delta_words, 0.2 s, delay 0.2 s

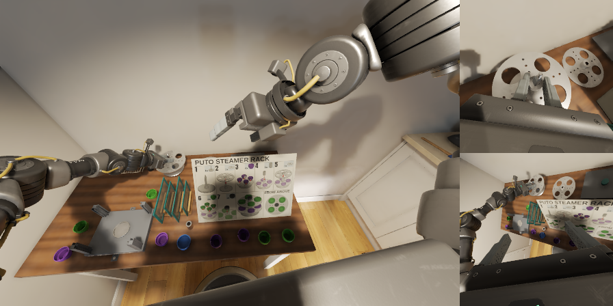R 16 235 273, -56 77 29, 80 42 42, 110. L -328 629 544, 42 67 62, 83 1 -56, 27. Base. Camera 1536, 0 73 68, 100 0 0

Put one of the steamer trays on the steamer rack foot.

R right 0 L left 1 down 27 tipaway 0 open 11
